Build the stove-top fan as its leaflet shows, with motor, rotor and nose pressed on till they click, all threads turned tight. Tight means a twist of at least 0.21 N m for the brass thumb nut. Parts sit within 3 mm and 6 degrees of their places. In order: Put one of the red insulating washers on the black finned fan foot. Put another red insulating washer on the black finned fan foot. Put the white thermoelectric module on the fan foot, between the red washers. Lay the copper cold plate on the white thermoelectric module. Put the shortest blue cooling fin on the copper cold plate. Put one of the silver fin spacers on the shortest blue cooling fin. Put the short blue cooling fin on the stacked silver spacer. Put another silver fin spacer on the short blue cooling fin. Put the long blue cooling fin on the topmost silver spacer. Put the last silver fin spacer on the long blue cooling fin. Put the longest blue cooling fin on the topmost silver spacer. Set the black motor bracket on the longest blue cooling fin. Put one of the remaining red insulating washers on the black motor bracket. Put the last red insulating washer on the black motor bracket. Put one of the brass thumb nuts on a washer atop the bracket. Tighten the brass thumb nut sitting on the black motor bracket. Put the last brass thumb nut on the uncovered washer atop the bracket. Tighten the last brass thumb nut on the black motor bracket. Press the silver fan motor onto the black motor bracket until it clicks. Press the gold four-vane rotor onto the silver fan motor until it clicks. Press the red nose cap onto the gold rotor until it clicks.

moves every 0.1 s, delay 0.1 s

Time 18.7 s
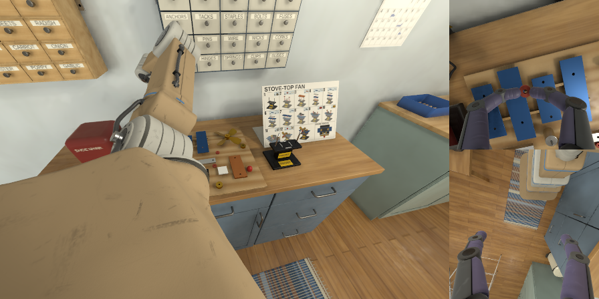C542 R582569217500600500457500590126t500426646i500574647e588498163 L435611414500598522600500498013t500516630i500487630e469521362 E565542

L563485491499510497500
L563486491499511497500
L562486490499511497500
L562486489499512498500t500497499
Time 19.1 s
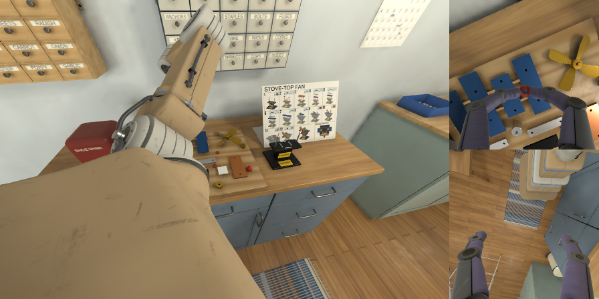C542 R582569217500600500457500590126t500426646i500574647e588498163 L467604411508598520598495482013t500516630i500487630e488514357 E565542

L562486488500513498500t500498500i500503499
L562486487500513498500t500498499
L563486486500514498500
L562487486501515499500
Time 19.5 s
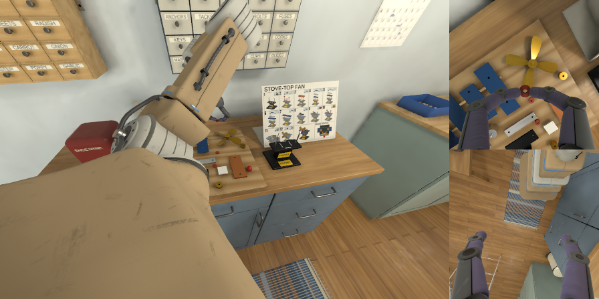C542 R582569217500600500457500590126t500426646i500574647e587498163 L494598406514597518593493463013t500516630i500487630e503510348 E565542

L560487485501515499500e522493478
L562487483501516499500e519493478
L561487482501517499500e517495480
L560487481501519500500e515498483
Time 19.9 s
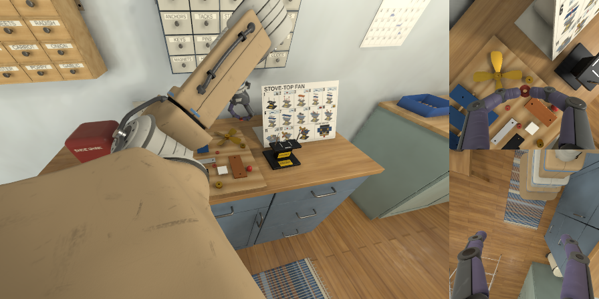C542 R582569217500600500457500590126t500426646i500574647e587498163 L518593400518597516583494445013t500516630i500487631e514507338 E565542

L561487479501520500500
L559488478501521500500
L559488477502522500500
L558490476502523500500
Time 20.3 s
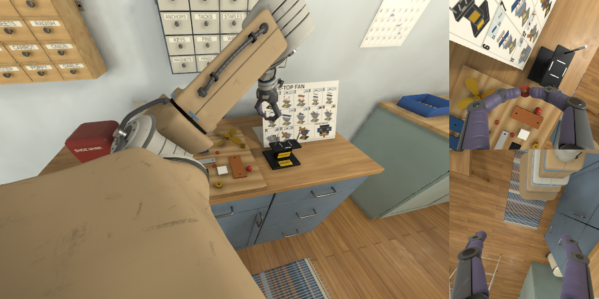C542 R582569217500600500457500590126t500426646i500574647e587498163 L548586391522597511560496420013t500516630i500487631e520507331 E565542

L558491475502524500500t500497499i500505498
L552496478502522500500
L539503482502517499500i500506497
L525507488502512498500t500496498i500507497
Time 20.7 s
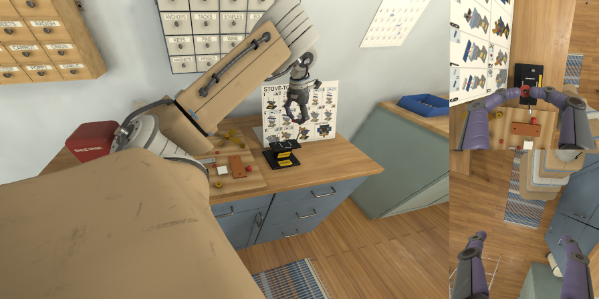C542 R582569217500600500457500590126t500426646i500574647e587498163 L572584381523597506530499405012t500516630i500487631e523512331 E565542

L511509494501506498500
L502508497i500506497
L498505499t500497499i500504498
hold
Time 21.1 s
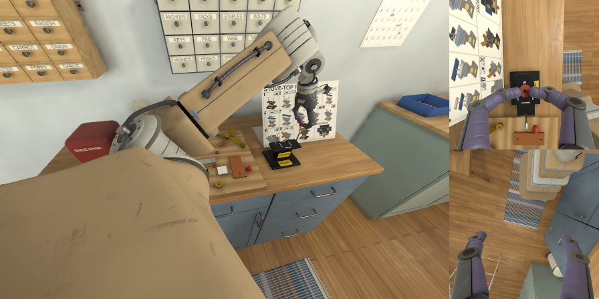C542 R581569217500600500457500590126t500426646i500574647e587498163 L578587379525597506522500403012t500516631i500487631e525516332 E565542

hold
Lt500497498
hold
hold
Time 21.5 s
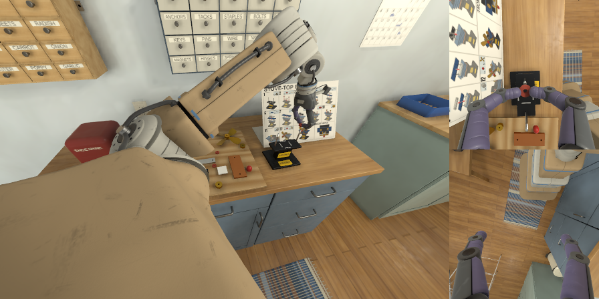C542 R581569217500600500457500590126t500426646i500574647e587498163 L577587380525597506523500403012t500516631i500487631e525516332 E565542

hold
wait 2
L497501496
hold
hold
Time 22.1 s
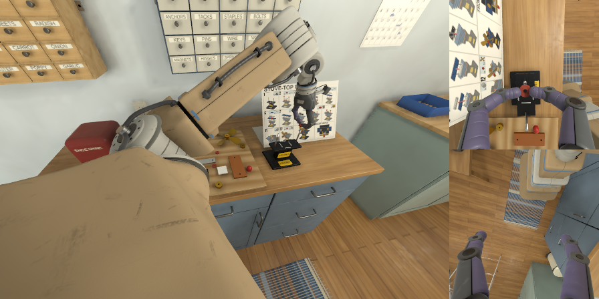C542 R581569217500600500457500590126t500426646i500574647e587498163 L577587380525597506523500403012t500516631i500487631e526515332 E565542

hold
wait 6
L499502498
L500504499
L500506499501500501500
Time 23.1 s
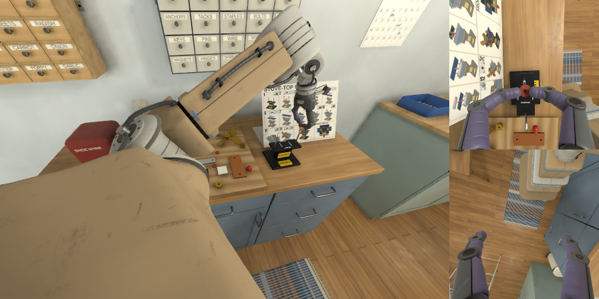C542 R581569217500600500457500590126t500426646i500574647e587498163 L577587379525597506523500403012t500516631i500487631e526515331 E565542

L501506499
L501505499
L501505499
L501506499
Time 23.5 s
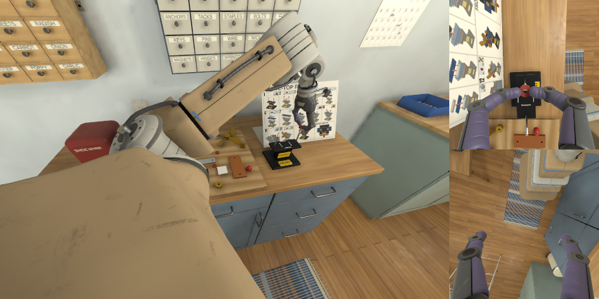C542 R581569217500600500457500590126t500426646i500574647e587498163 L578589380524597506523501403012t500516631i500487631e526517332 E565542

L500506499
L499506498
L498506498
L498506498
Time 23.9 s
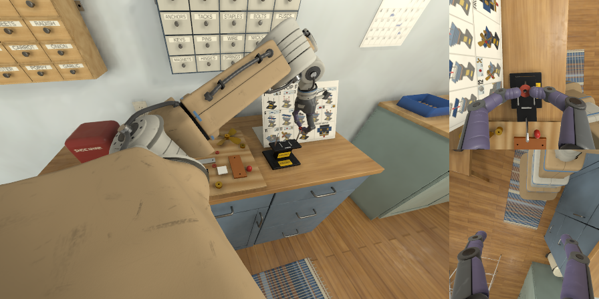C542 R581569217500600500457500590126t500426646i500574647e587498163 L579592380524597506523501403012t500516631i500487631e526519333 E565542

L499506498
L499506498
L498504498
hold
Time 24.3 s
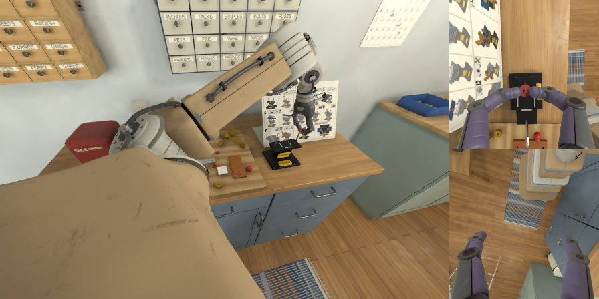C542 R581569217500600500457500590126t500426646i500574647e587498163 L579594380524597506523501403012t500516631i500487631e527520333 E565542

hold
L498506498
L498512498
L498517498
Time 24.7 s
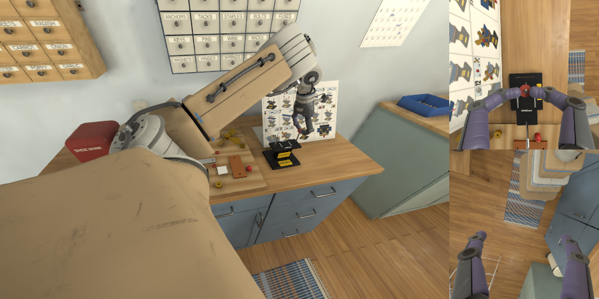C542 R581569217500600500457500590126t500426646i500574647e587498163 L579595380524597506523501403012t500516631i500487631e527521333 E565542

L498520498
L499521498
L499520498
L498517498
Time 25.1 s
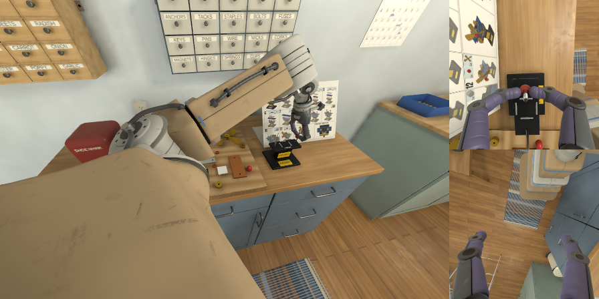C542 R581569217500600500457500590126t500426646i500574647e587498163 L579603380524597506523501403012t500516631i500487631e529525332 E565542

L498513498
L498509498
L499506498
hold
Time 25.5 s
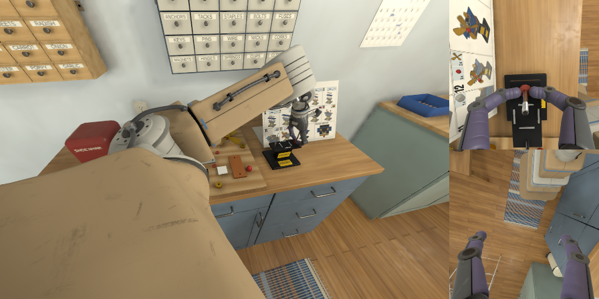C542 R581569217500600500457500590126t500426646i500574647e587498163 L579609380524597506523501403012t500516631i500487631e530528332 E565542

hold
L498501498
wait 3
L499500499t500499499i500502499
L499499499t500500501i500501500
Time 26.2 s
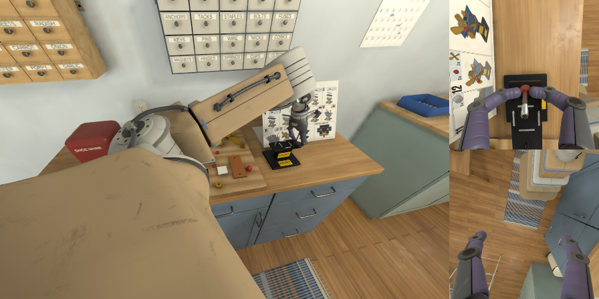C542 R581569217500600500457500590126t500426646i500574647e587498163 L579610380524597506523501403012t500516631i500487631e531529332 E565542

L498499498t500502500i500498500
L498498498t500505500i500495500
L498495498t500508499i500489500
L498490498t500505500i500491500
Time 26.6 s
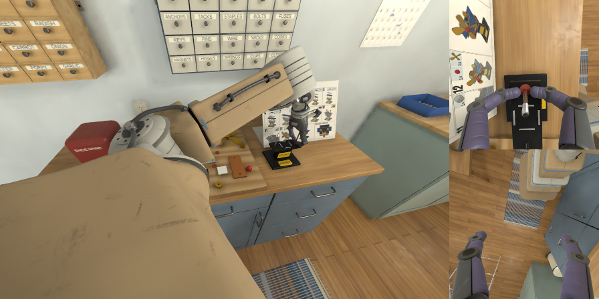C542 R581569217500600500457500590126t500426646i500574647e587498163 L579609380524597506523501403014t500518631i500487631e530529332 E565542

L495480497500497499500t500502500
L489472496499493498500
L473470491496485500500
L456472487492479504500
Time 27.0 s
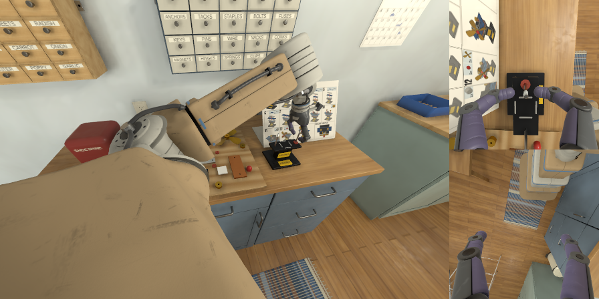C542 R581569217500600500457500590126t500426646i500574647e587498163 L578603380525597507526500403029t500524631i500477631e530522329 E565542

L443483484490476507500
L437496484489475509500
L436504485490474510500e491482496
L436507486491473510500e490483499
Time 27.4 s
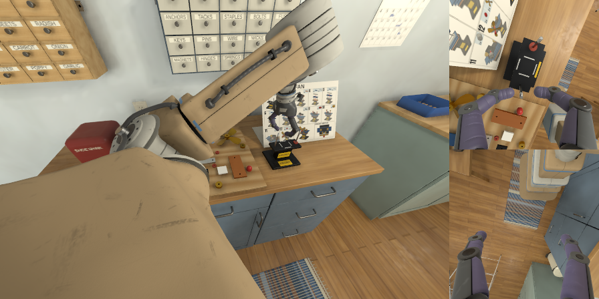C542 R581569217500600500457500590126t500426646i500574647e587498164 L554593374517599502559492420030t500523631i500477631e529511322 E565542

L435510486492473509500e494490500
L434512487494472509500e496496503
L435515489496472508500e496499506
L435517490497471506500
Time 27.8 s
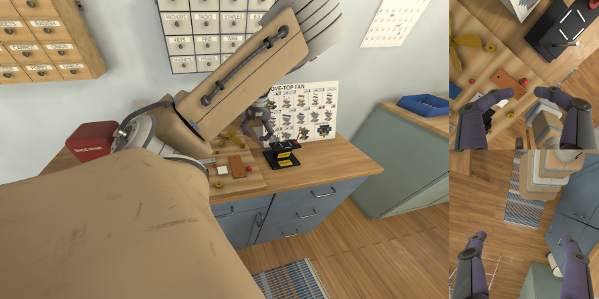C542 R582569217500600500457500590126t500426646i500574647e587498163 L527597368506600495587493451030t500523631i500477631e526506321 E565542

L437520492499470505500
L438525493500470504500
L446533494502472503500
L457539496503475503500
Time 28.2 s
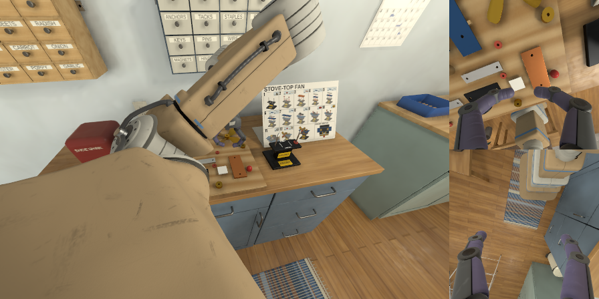C542 R582569217500600500457500590126t500426646i500574647e587498163 L500605365502600495600497493030t500523631i500477631e523509329 E565542

L475533497503483502500
L489524497503491501500
L497512498503497501500
L499504498
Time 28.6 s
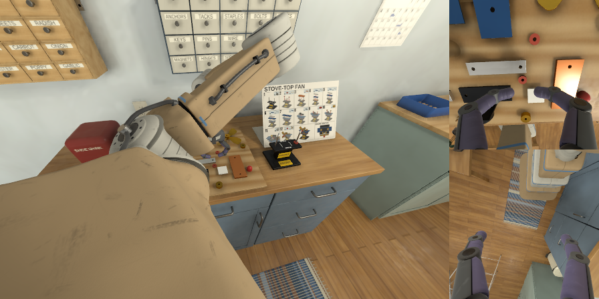C542 R582569217500600500457500590126t500426646i500574647e587498163 L488618364501600498598499519030t500523631i500477631e522518338 E565542

hold
hold
hold
hold
hold
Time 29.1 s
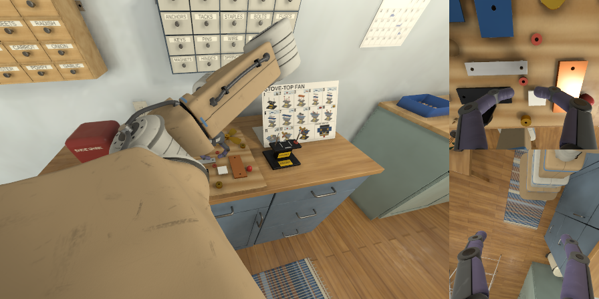C542 R582569217500600500457500590126t500426646i500574647e587498163 L488620364500600500598500520030t500523631i500477631e523519338 E565542

L501501500
hold
L500500499
hold
hold
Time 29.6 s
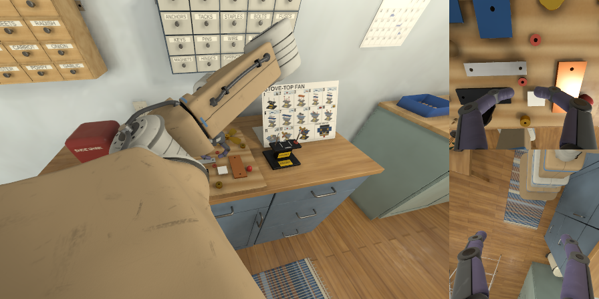C542 R582569217500600500457500590126t500426646i500574647e587498163 L488620364500600500598500520030t500523631i500477631e523519338 E565542

L499507497
L498513495499499500500
L497517496
L498519497e500510505
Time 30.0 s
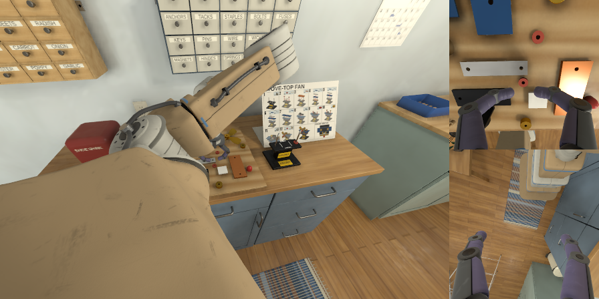C542 R582569217500600500457500590126t500426646i500574647e587498163 L488623363500600499598500521030t500523631i500477631e523521339 E565542

L499517498e501507503
L499513498
L500509498
L500507499
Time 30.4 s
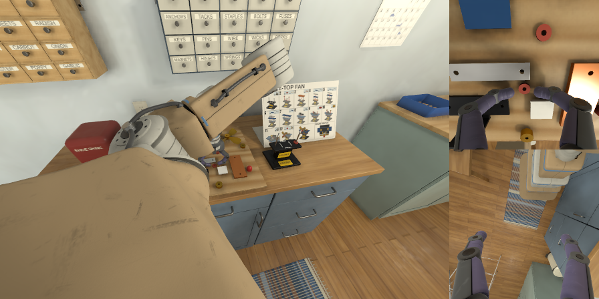C542 R582569217500600500457500590126t500426646i500574647e587498163 L487630363500600499598500521030t500523631i500477631e522526341 E565542

hold
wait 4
Lt500493500i500505500
hold
Li500505500
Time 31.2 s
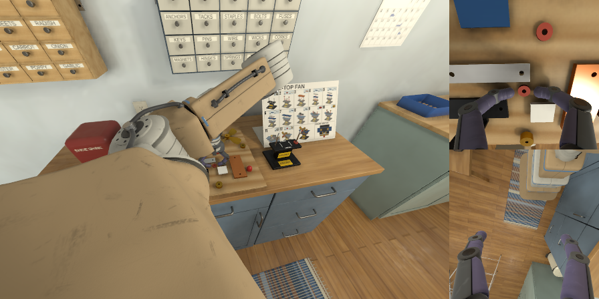C542 R582569217500600500457500590126t500426646i500574647e587498163 L488631363500600499598500521027t500522631i500478631e522527342 E565542

Li500505500
Lt500498500i500505500
Li500505500
Lt500502499i500501499
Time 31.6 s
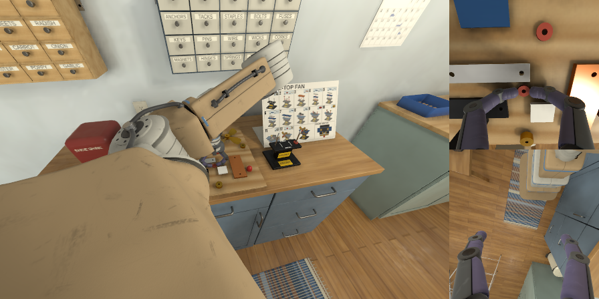C542 R582569217500600500457500590126t500426646i500574647e587498163 L488631363500600499598500521016t500516631i500484631e522527342 E565542

Lt500500498i500503498
Lt500498498i500505497
hold
Lt500497499i500504498
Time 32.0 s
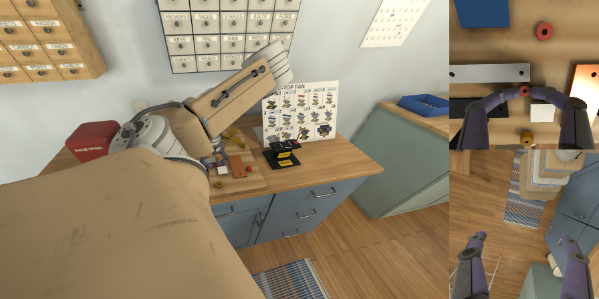C542 R582569217500600500457500590126t500426646i500574647e587498163 L488631363500600499598500521014t500516629i500486630e522527342 E565542

hold
L499500499
L499498499
L500495498t500497499i500505498
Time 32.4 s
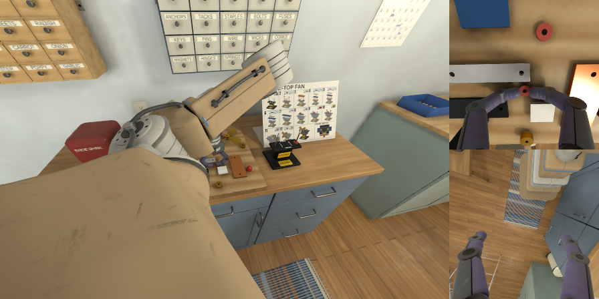C542 R582569217500600500457500590126t500426646i500574647e587498163 L488631363500600499598500521013t500516629i500486630e522527342 E565542

L500491498
L502484499500504500500
L507478501499511501500
L519472503498520502500
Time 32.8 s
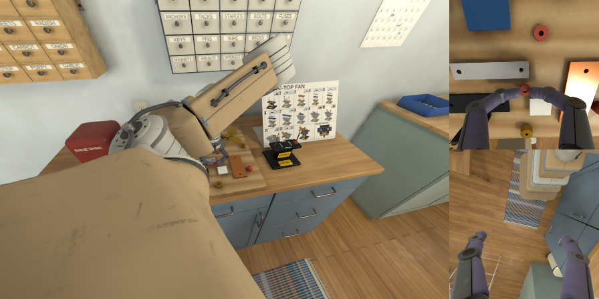C542 R582569217500600500457500590126t500426646i500574647e587498163 L488626363500600499598500519013t500516630i500487630e523523340 E565542

L534467506497529502500
L545465507497534502500
L550466508497536502500
L552467508497535501500
